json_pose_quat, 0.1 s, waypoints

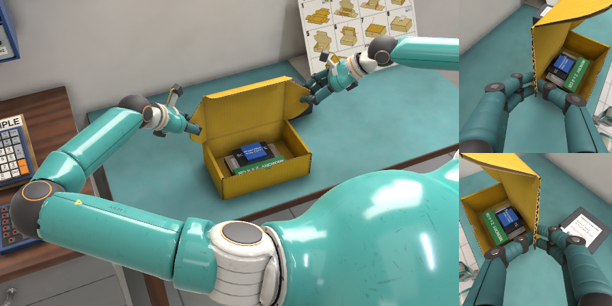R 582 -156 175, 44 59 -68, 83 -55 6, 0, tips 0 -8 145, 12 9 146, -12 6 146. L 588 156 179, 42 -60 -68, -85 -53 -6, 0, tips 0 7 144, 12 -9 146, -12 -7 146. Base. Camera -316 377 952, 69 -24 -69, -36 -93 -4
{"right": {"position": [0.582, -0.156, 0.175], "rotation": [0.165, -0.802, -0.443, -0.364], "gripper": 0.000, "thumb": [0.000, -0.008, 0.145], "index": [0.012, 0.009, 0.146], "middle": [-0.012, 0.006, 0.146]}, "left": {"position": [0.588, 0.156, 0.179], "rotation": [0.170, 0.795, -0.457, 0.362], "gripper": 0.000, "thumb": [0.000, 0.007, 0.144], "index": [0.012, -0.009, 0.146], "middle": [-0.012, -0.007, 0.146]}, "base": [0.000, 0.000, 0.000]}

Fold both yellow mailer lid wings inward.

{"right": {"position": [0.575, -0.145, 0.175], "rotation": [0.151, -0.811, -0.412, -0.387], "thumb": [0.000, 0.003, 0.139], "index": [0.012, -0.003, 0.142], "middle": [-0.012, -0.002, 0.141]}, "left": {"position": [0.579, 0.147, 0.179], "rotation": [0.160, 0.805, -0.425, 0.382], "thumb": [0.000, -0.003, 0.140], "index": [0.012, 0.002, 0.142], "middle": [-0.012, 0.002, 0.142]}, "base": [0.001, 0.000, 0.000]}
